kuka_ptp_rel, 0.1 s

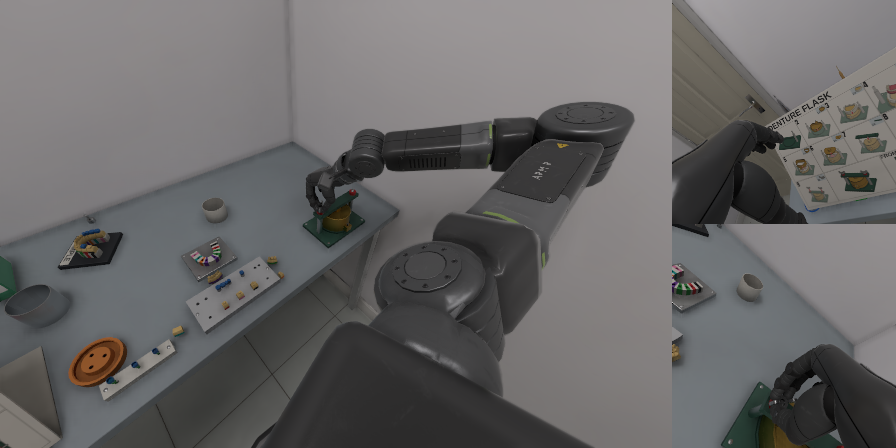R joints 63 113 -75 124 70 -38 36, 335 -495 873, 0 1 -100, 98 -18 0, 4, tips 16 35 122, 24 48 122, 6 58 124, -10 40 61, -21 40 55. L joints 53 110 -29 137 74 -49 49, 396 362 1065, 34 0 -94, -94 0 -34, 96, tips 15 12 123, 21 -106 124, 4 -106 125, -13 -107 122, -28 -104 102. Torso joints 229. Base. Head -60 43. Camera 82 -72 1318, 30 -63 -71, -86 -50 9

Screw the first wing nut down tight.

R: PTP_REL {A1 -0.06, A2 -0.09, A3 0.01, A4 0.00, A5 -0.37, A6 -0.03, A7 0.55}
R: GRIP(0.0)
R: SET_thumb({thumb_x -0.1, thumb_y 4.8, thumb_z -2.5})
R: SET_middle({middle_x -0.9, middle_y -2.2, middle_z -1.1})
R: SET_ring({ring_x 0.0, ring_y 1.0, ring_z -0.9})
R: SET_little({little_x -0.1, little_y 0.5, little_z -1.3})
